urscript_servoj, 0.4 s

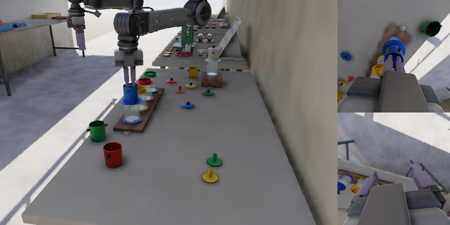R joints 19 -7 -40 82 33 -103 7, 463 6 241, 0 0 -100, 0 -100 0, 94. L joints -10 -2 17 103 29 -93 33, 336 386 159, 0 0 -100, 98 -18 0, 11. Torso joints 697. Base. Camera 544 1311 469, -33 -85 -41, -93 36 0
servoj([0.3282, -0.1178, -0.6914, 1.4288, 0.5786, -1.7910, 0.1236]) # right
rq_move(0) # right
servoj([-0.1725, -0.0335, 0.3051, 1.7932, 0.5076, -1.6231, 0.5749]) # left
rq_move(225) # left
set_torso([0.697])
set_base([0.000, 0.000, 0.0000])

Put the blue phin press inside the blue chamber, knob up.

servoj([-0.1652, -0.0492, 0.3186, 1.7660, 0.5029, -1.5936, 0.5626]) # left
rq_move(185) # left
set_base([0.000, 0.000, 0.0001])
